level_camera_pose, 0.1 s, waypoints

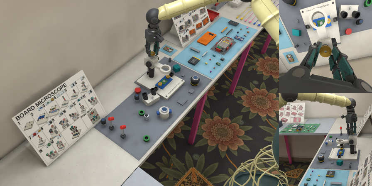R 75 988 1269, -1 100 0, -94 -1 -35, 35. Camera 1204, 0 73 68, 100 0 0
R519747567499600500406499465035

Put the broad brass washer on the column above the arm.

R519748567499600500406499465028
